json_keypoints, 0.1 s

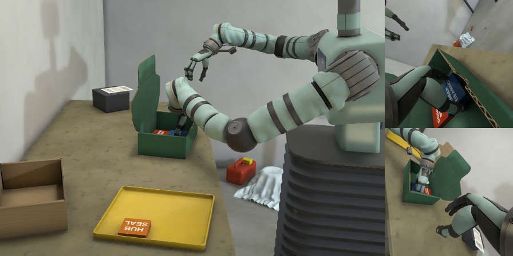R 523 -264 172, 13 12 -98, 71 68 18, 36, tips 13 15 105, 18 64 105, 4 64 105. L 548 -52 22, 17 0 -99, 1 100 0, 56, tips 13 -4 104, 18 -72 106, 4 -72 105. Base. Camera 307 1300 537, 13 -93 -34, -99 -15 4
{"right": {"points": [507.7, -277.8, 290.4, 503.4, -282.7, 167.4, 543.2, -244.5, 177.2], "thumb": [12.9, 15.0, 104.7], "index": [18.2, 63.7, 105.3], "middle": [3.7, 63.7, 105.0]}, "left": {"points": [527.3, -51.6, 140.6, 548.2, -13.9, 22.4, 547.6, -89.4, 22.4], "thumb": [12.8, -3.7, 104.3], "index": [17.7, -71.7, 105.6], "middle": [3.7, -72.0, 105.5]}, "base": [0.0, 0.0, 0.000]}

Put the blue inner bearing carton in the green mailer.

{"right": {"points": [507.7, -277.8, 290.4, 503.5, -282.6, 167.4, 543.1, -244.7, 177.2], "thumb": [13.1, 15.0, 104.7], "index": [18.1, 63.8, 105.3], "middle": [3.4, 63.6, 105.4]}, "left": {"points": [527.2, -51.3, 141.0, 548.1, -21.0, 22.8, 547.6, -81.6, 22.7], "thumb": [12.7, -12.7, 104.8], "index": [17.6, -66.1, 105.6], "middle": [3.7, -68.5, 105.2]}, "base": [0.0, -0.1, 0.000]}
